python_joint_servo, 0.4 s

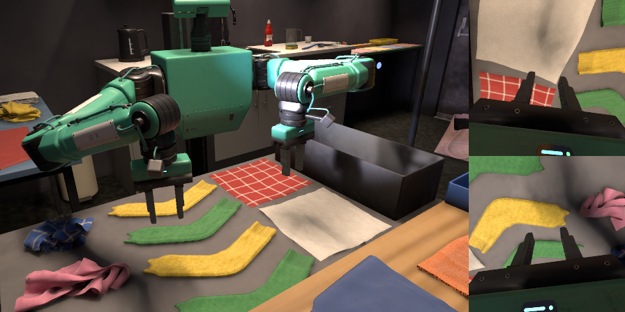R joints 76 46 -59 87 78 -109 46, 655 -333 144, 2 0 -100, -16 -99 0, 44. L joints 97 19 -89 89 94 -93 84, 604 18 146, 3 1 -100, 23 -97 -1, 40. Torso joints 448. Base. Camera 1263 -478 534, -82 41 -40, 45 89 -2
right.servo_j([1.333, 0.797, -1.027, 1.521, 1.355, -1.911, 0.796])
right.gripper.move(0.044)
left.servo_j([1.688, 0.324, -1.551, 1.556, 1.643, -1.628, 1.465])
left.gripper.move(0.040)
torso.move(0.448)
base.move(0.000, 0.000, 0.000)

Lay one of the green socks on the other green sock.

right.servo_j([1.380, 0.723, -1.146, 1.308, 1.341, -1.804, 0.765])
left.servo_j([1.654, 0.180, -1.588, 1.299, 1.581, -1.583, 1.454])
torso.move(0.449)
